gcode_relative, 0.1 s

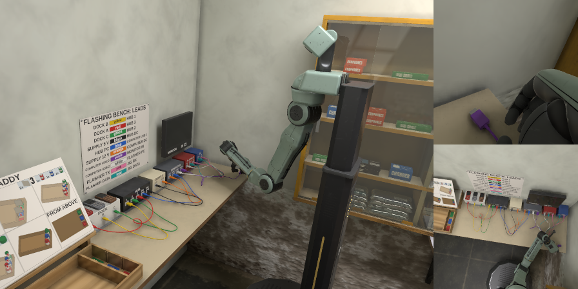R 500 -307 32, 28 -31 -91, -75 -66 0, 8, tips 22 37 129, 24 76 130, 8 52 89, -14 48 80. Base. Camera -286 1391 817, 47 -83 -31, -85 -51 7

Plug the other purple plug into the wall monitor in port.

G91 G1 X0.7 Y-3.0 Z-1.2 A-0.3 B-0.1 C-1.8 S8.3
M100 (index) 0.1 -1.0 -0.1
